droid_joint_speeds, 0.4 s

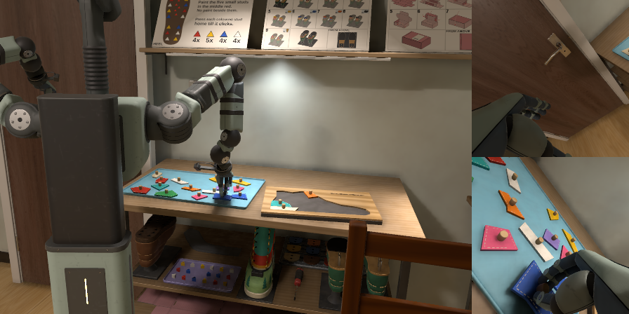R joints 132 32 -33 139 -34 43 -47, 339 -355 818, -1 0 -100, 98 -22 -1, 8, tips 12 26 104, 20 47 105, 5 47 105, -9 34 53. L joints 167 58 45 120 72 -12 -34, 440 299 1116, 0 0 -100, -100 0 0, 81, tips 13 10 103, 18 -89 104, 3 -89 105, -11 -90 102. Torso joints 705. Base. Camera -1144 -366 1364, 96 -2 -26, -2 -100 2

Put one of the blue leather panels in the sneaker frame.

[0.05, -0.02, -0.03, 0.03, 0.00, -0.02, 0.01, 0.93, 0.000, 0.000, 0.000, 0.000, 0.000, 0.000, 0.000, 0.000, 0.000, 0.000, 0.000, 0.000, 0.00, 0.00, 0.00, 0.00, 0.00, 0.00, 0.00, 0.00, 0.000, 0.000, 0.000, 0.000, 0.000, 0.000, 0.000, 0.000, 0.000, 0.000, 0.000, 0.000, 0.000, 0.000, 0.000, 0.000]
